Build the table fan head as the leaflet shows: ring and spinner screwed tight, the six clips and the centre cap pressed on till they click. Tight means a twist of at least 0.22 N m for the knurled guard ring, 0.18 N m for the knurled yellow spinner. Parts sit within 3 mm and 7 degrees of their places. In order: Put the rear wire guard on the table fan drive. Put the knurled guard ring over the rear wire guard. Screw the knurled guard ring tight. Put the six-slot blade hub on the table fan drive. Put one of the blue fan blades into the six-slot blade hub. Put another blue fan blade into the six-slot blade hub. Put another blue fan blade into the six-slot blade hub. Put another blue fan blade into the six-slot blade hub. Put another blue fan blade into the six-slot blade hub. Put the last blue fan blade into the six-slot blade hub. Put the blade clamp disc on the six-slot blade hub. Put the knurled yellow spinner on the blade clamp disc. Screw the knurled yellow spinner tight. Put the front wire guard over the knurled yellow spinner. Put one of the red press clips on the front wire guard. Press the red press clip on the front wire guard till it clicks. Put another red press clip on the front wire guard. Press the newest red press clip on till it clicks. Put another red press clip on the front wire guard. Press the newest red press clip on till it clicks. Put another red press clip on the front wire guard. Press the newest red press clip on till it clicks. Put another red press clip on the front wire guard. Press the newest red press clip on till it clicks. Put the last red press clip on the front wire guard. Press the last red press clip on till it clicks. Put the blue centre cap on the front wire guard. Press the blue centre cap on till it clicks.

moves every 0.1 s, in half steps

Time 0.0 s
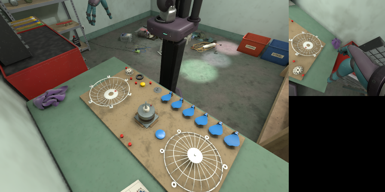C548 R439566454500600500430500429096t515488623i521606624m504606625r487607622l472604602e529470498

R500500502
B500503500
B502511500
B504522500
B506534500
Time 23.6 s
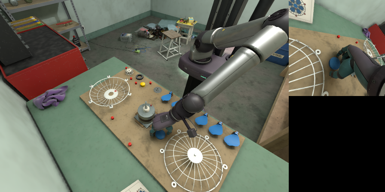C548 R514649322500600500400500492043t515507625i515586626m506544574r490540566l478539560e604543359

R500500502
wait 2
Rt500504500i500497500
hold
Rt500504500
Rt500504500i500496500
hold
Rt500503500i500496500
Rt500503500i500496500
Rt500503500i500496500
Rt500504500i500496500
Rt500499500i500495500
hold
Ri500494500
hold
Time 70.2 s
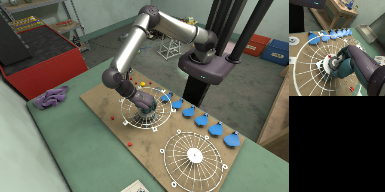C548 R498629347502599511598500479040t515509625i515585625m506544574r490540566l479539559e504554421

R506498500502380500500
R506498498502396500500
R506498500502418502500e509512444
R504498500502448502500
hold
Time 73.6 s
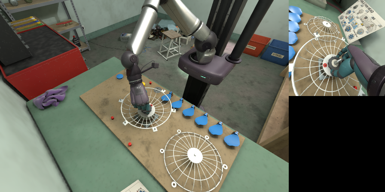C548 R498629347512599502512500401031t514514624i515576625m506545563r490542556l478541551e516535441

R502498508500612500500
R504498506500594500500
R504498506500568500500
R502498504500540502500
hold
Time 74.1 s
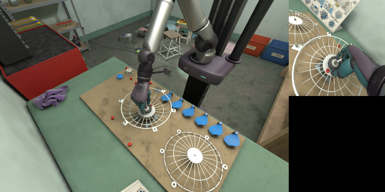C548 R498629347512599495460500408031t515515624i515577626m506545563r490542556l478541551e531519434

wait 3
Rt501505500i501493499
Rt499500500i500499500
Rt500498500i500502500
Rt500496500i500504500
Rt500494500i500507500m500499503r500499502l500499502
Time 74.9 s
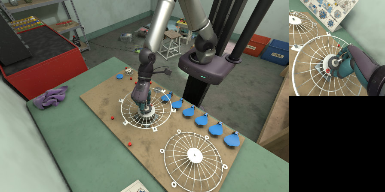C548 R498629347511599495458500409035t515512624i515580626m506545563r490542556l478541551e533518433

Rt500496500i500506500m500499506r501497503l500499504
Rt500499500i500503500m500500506r500499506l500499503
Rm500500506r500500504l501499505
R502498502498488500500m500500505r500499503
R502498500498470500500m500500504r500500502l501499504
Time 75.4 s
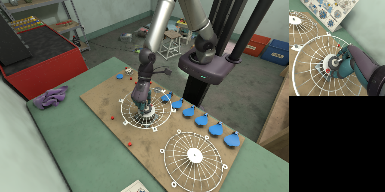C548 R498629347511599495459500409040t515509624i515585626m506544571r490540562l479540557e532519434

R502498500500442500500r500500502l500500502
R500498500500414500500r500500502
R500500500500392500500m500500501r500500502l500500501
R498500500500380500500
R500498500500374500500
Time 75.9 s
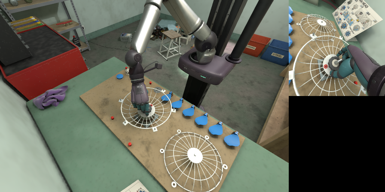C548 R498629347512599501508500400040t515509624i515585626m506544574r490540565l478539560e517534442

R502498500500372498500
R504498500500372498500
R504500498500372498500
R506500498502372500500
R506498498502370500500
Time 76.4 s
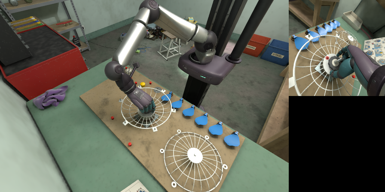C548 R498629347506599510588500453040t515509624i515585626m506544574r490540566l478539560e504552428

R506498498502372500500
R506498500502376500500
R506498500502388500500
R506496500502406502500
R504496500502434502500
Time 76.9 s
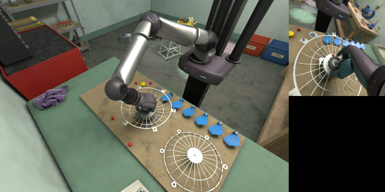C548 R498629347497599511596500529040t515509624i515585626m506544574r490540566l478539560e504558409

R504496500502462502500
hold
hold
hold
Rt500505500i500496500
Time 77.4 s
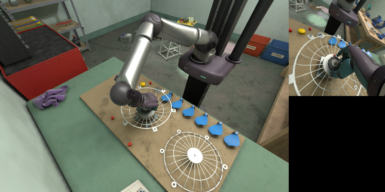C548 R498629347494599511587500550040t515509624i515585626m506544574r490540566l478539560e506557405

hold
Ri500496500
Rt500499500i500496500
Ri500495500
Ri500495500
Rt500504500
Rt500510499i501491499m500500497r500501498l501500497
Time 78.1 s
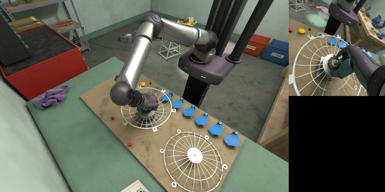C548 R498629347494599511587500550034t515512624i515579626m506544574r490540566l478539560e506557405

Rt501514499i502487498r500500497
Rt501512499m500500497r500500497
R500498502500504500500t501514498i501485497m500500497r500500497l501500497e496510502
R500500502500520500500m500500497r500500497
R498500502500544500500m500500497r500500497l500500498
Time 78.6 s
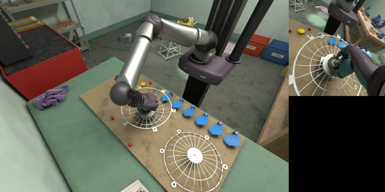C548 R498629347494599511587500549031t515514624i515578625m506544570r490540562l479539556e505558406

R498498502498574500500i501486498m500500497r500500497l500500498
R498498502498598500500
R498498502498614500500m500500497r500501498l500501498
R498498502500624500500
R498498502500628498500t502513499m500500497l500501498e506462608
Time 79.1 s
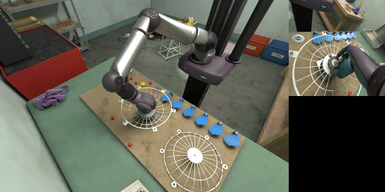C548 R498629347501599512599501484031t515515624i514578625m506544565r490541558l479540553e504555419

R498498504498630498500m500501498r499501499
R498498504498630500500
R500498504498630500500
R500498506498632500500t501513498r500501499l500501500
R500500506498630500500
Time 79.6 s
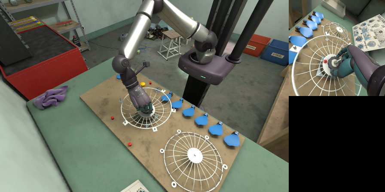C548 R498629347510599507555501416032t515515625i514578625m506545563r490541557l478541551e511541439

R502500506498628500500
R502498506498620500500
R502498506498604500500
R502498506498584502500
R502498504500552502500
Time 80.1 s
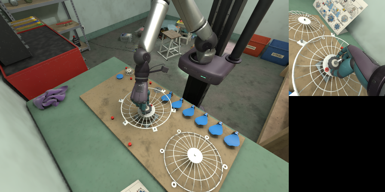C548 R498629347512599496469500405032t515515624i514578625m506545563r490542556l478542551e528522437

R502498504500528502500
hold
R502498502
R502498502500500500500
hold
hold
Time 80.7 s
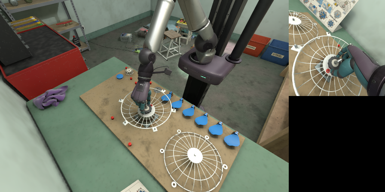C548 R498629347511599495458500409031t515515624i514578625m506545563r490542556l478542551e532519434

Rt500506499i501493499
Rt499500500i500499500
Rt500498500i500502500
Rt500496500i500504500
Rt500494500i500505500m500499503r500499502l500499501
Rt500496500m500499507r500497503l500500503
Rm500498507r500499506l500499503
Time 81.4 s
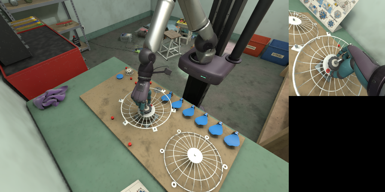C548 R498629347511599495458500409040t515509624i514584625m506544568r490540559l478541553e532519434

Ri501500500m500500506l501498506
R502500502500488500500m500500505r500499503
R502500500500470500500r500500502l500500503
R500500500500442500500t500501500r500500502l500500502
R500498498500414500500r500500502
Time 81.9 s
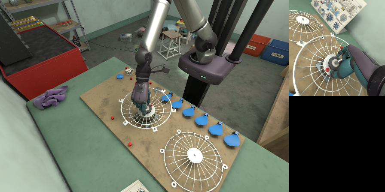C548 R498629347512599498477500403040t515509624i515584625m506543574r490540564l478539559e528522437

R500498500500394500500r500500502
R500498500498380500500
R500498500498374500500
R502498498500372500500
R502498498500372500500
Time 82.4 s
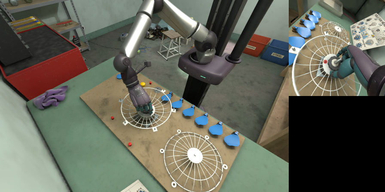C548 R498629347509599507558500419039t515509624i515584625m506543574r490540566l478539559e510543440

R504500498502372500500
R506500498502370498500
R506500500502370500500
R508498500502372500500
R506496500502376500500
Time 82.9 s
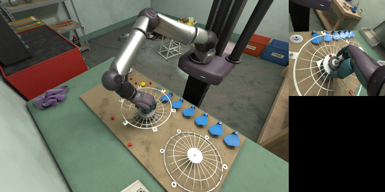C548 R498629347501599511599500488039t515509624i515584625m506543574r490540566l478539559e503556419

R506496500502388500500
R506496500502406500500e511514430
R504496500502434502500
R504498500502462502500
R502498500
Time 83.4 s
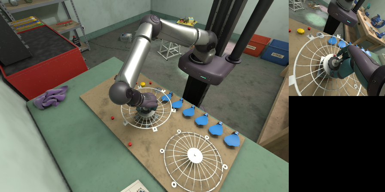C548 R498629347494599510587500549039t515509624i515584625m506543574r490540566l478539559e505559407

hold
hold
hold
Rt500505500i500495500
hold
Ri500495500
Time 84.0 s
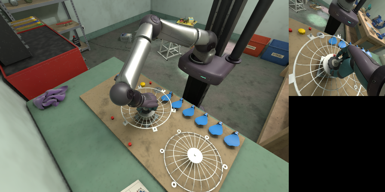C548 R498629347494599511587500550033t515513624i515580625m506543574r490540566l478539559e505559406

Rt500504500i500495500
Ri500495500
Rt500504500i499500500
Rt500502500i500497500
Rt501507499i501492499m500500498r500501499l501500499
Rt501511499i502486498m500500497r500500497l501500497
Rt501512499m500500497
Rt501513498i501485497m500500497r500500497l501500497
Rm500500497r500500497l501501498
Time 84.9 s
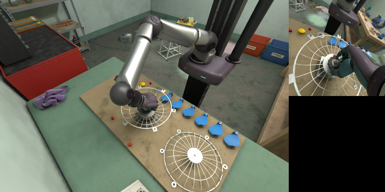C548 R498629347494599511587500550029t515516624i516577625m506543571r490540563l479539557e505559406

R500498502500510500500i501486498m500500497l501501498
R500498502500530500500m500500497r500500497l500500498
R500498502500560500500
R498498502500586500500m500500497r500501497l500500498
R498500502500606500500
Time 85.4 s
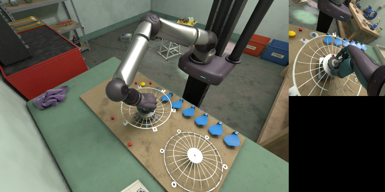C548 R498629347497599512597500525029t515516624i515576625m506544566r490540559l479540553e504558410

R498498502498620500500e492478598
R498498502498626500500m500501498r499501499l500501499
R498498504498630500500
R498498504498630500500
R498498504498630500500m500501499r500501499l500501499
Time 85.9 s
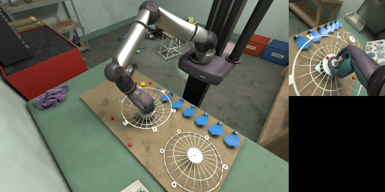C548 R498629347507599511581501442029t514516624i515577625m506545563r490541557l478541552e505550431

R500498504498630500500
R500498504498630500500
R500498506498628500500
R502498506498626500500
R502498506498614500500
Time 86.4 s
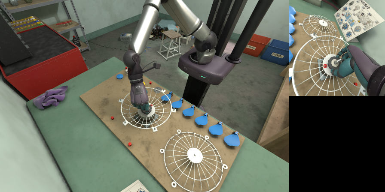C548 R498629347513599501503501400030t514516624i515576625m506545562r490542556l478542551e519531442

R502500504498594502500
R502498504500566502500
R502498502500538502500
R502498502
hold
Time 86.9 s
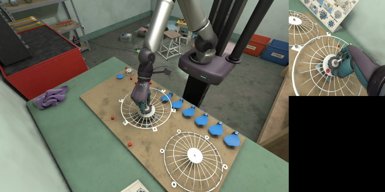C548 R498629347512599495458500409030t514516624i515576625m506545562r490542556l478542551e532519434

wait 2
Rt501507499i500493499
Rt500499500i500499500
Rt500498500i500502500
Rt500496500i500504500
Rt500493500i500507500m500499503r500499502l500499501
Rt501495500m500499506r500497503l500500503
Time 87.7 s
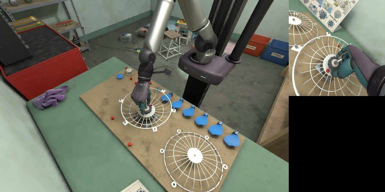C548 R498629347511599495458500409036t514512624i515581626m506545563r490542556l478542551e532519434

Rr500499506l500499503
Rt501500500m500500506r500499504l501498506
R502498502500488500500m500500505r500500503
R502498500500470500500m500499505r500500502l500500503
R500498500500442500500r500500502l500500502
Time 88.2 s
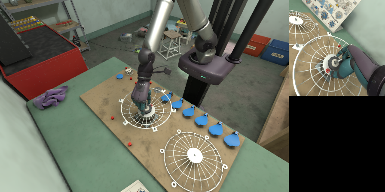C548 R498629347511599496463500407040t515509624i515585626m506544572r490540563l478539558e530520436

R500498500500414500500r500500502
R500498500500392500500r500500502
R500498500498380500500r500500502
R500500498498376500500
R502500498500372498500
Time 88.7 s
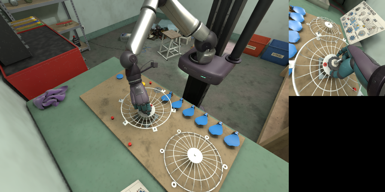C548 R498629347511599503526500403040t515509624i515585626m506543574r490540565l478539559e512540442

R504500498500372498500
R504498498502370500500
R506498500502372500500
R506498500502370500500
R508498500502372500500
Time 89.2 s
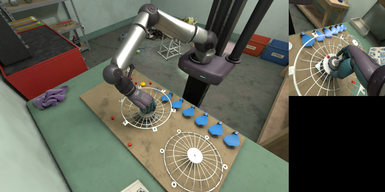C548 R498629347503599511596500470040t515509624i515585626m506543574r490540566l478539559e503555424

R506498498502376500500e502534394
R506498498502388500500
R506496498502406500500
R504498500502434502500
R504498500502462502500
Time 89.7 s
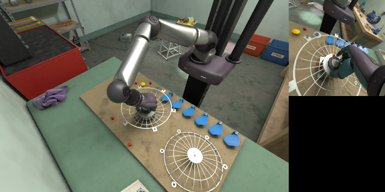C548 R498629347495599510590500544040t515509624i515585626m506543574r490540566l478539559e504559407

R502498502
hold
hold
hold
Rt500505500i500496500
hold
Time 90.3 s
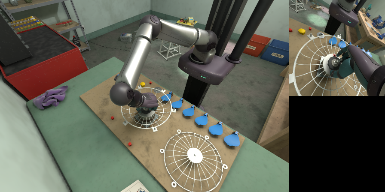C548 R498629347494599511586500550036t515512624i515583626m506543574r490540566l478539559e505559406

Ri500496500
Rt500504500i500495500
Ri500495500
Rt500503500i500495500
Rt500499500i500498500
Rt500505500i500494499m500500499r500500499
Rt501510499i501489498m500500497r500500497l501500497
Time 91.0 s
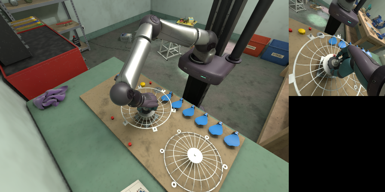C548 R498629347494599511586500550030t515515624i515577626m506543574r490540566l478539559e505559406

Rt501513498i502487498
Rm500500497r500500497
Rt500513498i501486498m500500497r500500497l501501498
R500498502500512500500m500500497l501501498
R500498502500532500500m500500497r500500497l500500498
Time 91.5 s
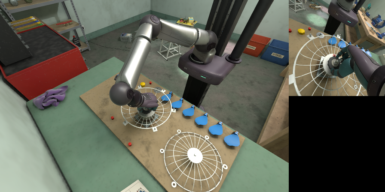C548 R498629347494599511587500549028t515517624i515577625m506543569r490540561l479540555e505559406

R500500502500558500500t501513498m500500497l500500498
R500500502500586500500m500500497r500501497l500500498
R498500502498606500500e487492578
R498498502498620500500m500501498l500501498
R498498502498626498500
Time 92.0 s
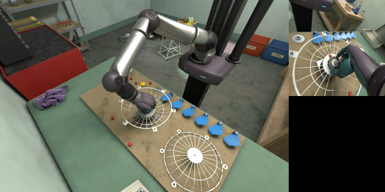C548 R498629347501599512599501484028t514517624i515576625m506544564r490541557l479541552e503557418

R498498502498628498500m500501498r500501499
R498500504498630498500
R498500504498630500500
R500500504498630500500r499501499l500501499
R500498504498630500500
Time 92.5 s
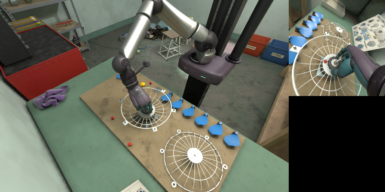C548 R498629347511599506547501412029t515517624i515576625m506545563r490542556l478542551e509545438

R500498504498628500500
R502500506498626500500
R502500506498612502500
R502500504500594502500
R502498504500566502500
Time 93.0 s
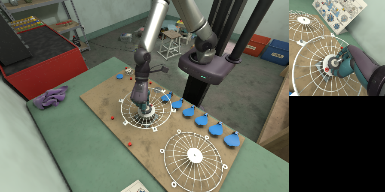C548 R498629347512599497473500404029t514517624i515576625m506545563r490542556l478542550e527524439

hold
R502498502498516500500
hold
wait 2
Rt501507499i500493499
R502498502500496502500t501500500i500499500
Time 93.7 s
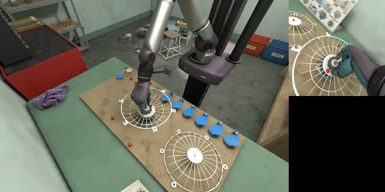C548 R498629347512599494458500409029t514516624i515576625m506545563r490542556l478542550e532519435

R502498500500478502500t500498500i500502500
R502498500500456500500t500496500i500504500
R500498500500426500500t500493500i500508500m500499503r500499502l500499501
R498498500500404500500m500499506r501497503l501498505
R498498500500386500500t501497500i501503500m500500507r500499506l500499504
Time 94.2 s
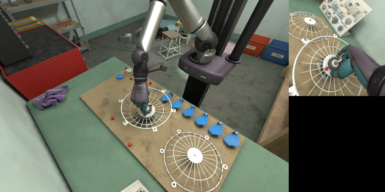C548 R498629347512599499491500400039t514510624i514584626m506544566r490541558l478541552e522529442

R500498500500378500500m500500506r500500504l501499506
R502498500500374500500m500500505r500500503
R504498498500372500500m500500504r500500502l501499503
R504500498500370498500r500500502
R504500498502370498500r500500502l500500501
